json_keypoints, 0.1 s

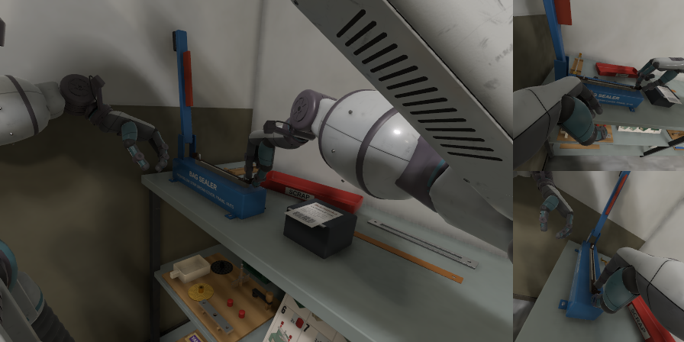R 467 62 106, 0 26 -97, 27 93 25, 6, tips 21 40 153, 24 77 155, 9 55 93. L 293 273 107, 6 -71 -70, -98 -19 11, 30, tips 21 -33 153, 30 -83 155, 6 -83 155. Base. Camera -27 -439 334, 68 68 -29, 72 -68 10
{"right": {"points": [466.7, 31.1, 222.4, 463.2, 50.3, 103.3, 470.0, 74.3, 109.7], "thumb": [21.3, 39.6, 153.1], "index": [23.8, 76.8, 154.9], "middle": [8.6, 54.7, 93.0]}, "left": {"points": [285.5, 357.5, 191.2, 268.5, 267.9, 109.4, 317.3, 277.4, 104.0], "thumb": [21.4, -32.6, 153.3], "index": [29.7, -82.7, 154.6], "middle": [5.7, -83.4, 154.6]}, "base": [0.0, 0.0, 0.000]}

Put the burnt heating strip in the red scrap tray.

{"right": {"points": [466.2, 31.3, 222.3, 463.4, 53.1, 103.9, 468.7, 71.7, 108.9], "thumb": [21.3, 44.6, 153.1], "index": [23.8, 71.9, 154.9], "middle": [8.6, 54.6, 93.1]}, "left": {"points": [285.4, 357.6, 191.1, 268.1, 267.8, 109.3, 317.5, 277.5, 103.9], "thumb": [21.6, -32.7, 153.4], "index": [29.7, -83.0, 154.6], "middle": [5.7, -83.4, 154.7]}, "base": [-0.1, 0.1, 0.000]}
